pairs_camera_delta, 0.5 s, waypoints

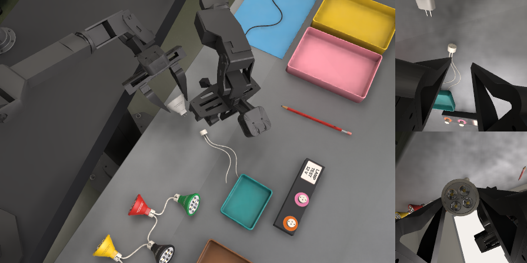R -49 -66 736, 51 77 39, 80 -59 10, 46. L 44 -25 731, -12 49 86, 84 -42 35, 32. Camera 729, -4 -37 -93

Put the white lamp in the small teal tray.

R: position x=+58 y=+80 z=-58 rotation rx=+0.9 ry=-3.4 rz=+0.4 grip=-10 | L: position x=+85 y=-65 z=+9 rotation rx=-2.0 ry=-0.2 rz=-1.0 grip=-1
